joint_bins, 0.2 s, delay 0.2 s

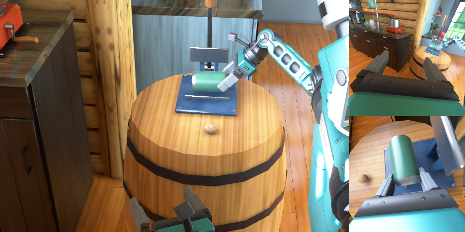R joints -18 47 60 73 -108 78 -53, 299 -699 82, 66 0 -75, 0 -100 0, 64. L joints 4 24 2 137 -100 61 -33, 391 92 284, 48 -88 -7, -88 -47 -7, 94. Torso joints 224. Camera 285 769 943, 10 -82 -57, -99 -11 -1

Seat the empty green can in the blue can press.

130 129 126 123 127 124 127 165 128 128 128 128 128 128 128 255 128
